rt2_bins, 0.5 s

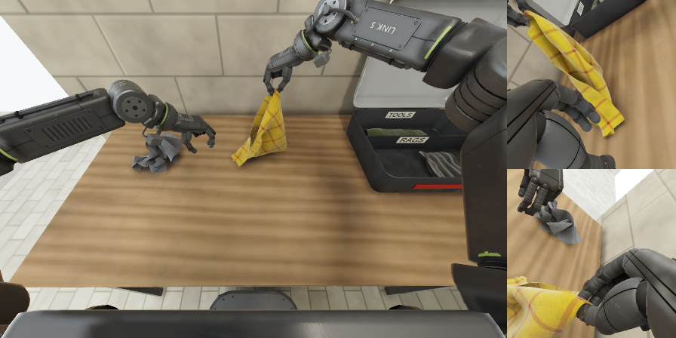R 627 -62 268, 9 3 -100, 26 96 5, 0, tips 13 36 103, 20 49 105, 6 48 105, -9 36 47, -18 35 43. L 507 148 167, 3 -5 -100, -51 86 -5, 35, tips 12 -16 105, 20 -63 105, 5 -63 105, -8 -34 55, -18 -32 50. Base. Head 0 52. Camera 130 1 548, 61 0 -79, 0 -100 0

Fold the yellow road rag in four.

0 128 128 128 128 128 128 255 128 128 128 128 128 128 128 128 128 128 128 128 128 128 128 128 128 128 128 128 128 146 128 128 128 128 128 128 128 128 128 128 128 128 128 128 128 128 128 128 128 128
